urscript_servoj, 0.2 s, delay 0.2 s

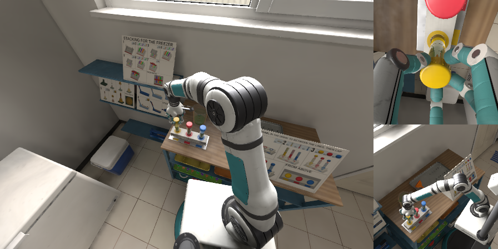R joints -38 30 93 -2 55 -85, 526 353 191, 5 0 -100, -55 83 -3, 35, tips 0 -24 148, 29 -9 146, 14 21 145, -14 22 146, -54 -18 147. Torso joints 740. Base. Camera 16 201 818, 60 10 -79, 16 -99 0
servoj([-0.6593, 0.5302, 1.6180, -0.0373, 0.9521, -1.4781])
rq_move(199)
set_thumb([0.000, -0.024, 0.148])
set_index([0.029, -0.009, 0.146])
set_middle([0.014, 0.021, 0.145])
set_ring([-0.014, 0.022, 0.146])
set_little([-0.054, -0.018, 0.147])
set_torso([0.740])
set_base([0.000, 0.000, 0.0000])

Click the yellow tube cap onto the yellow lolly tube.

servoj([-0.6589, 0.5342, 1.6191, -0.0373, 0.9465, -1.4783])
rq_move(223)
set_thumb([0.000, 0.001, 0.135])
set_index([0.029, -0.009, 0.147])
set_middle([0.004, 0.006, 0.136])
set_ring([-0.004, 0.006, 0.136])
set_base([0.000, 0.000, -0.0001])
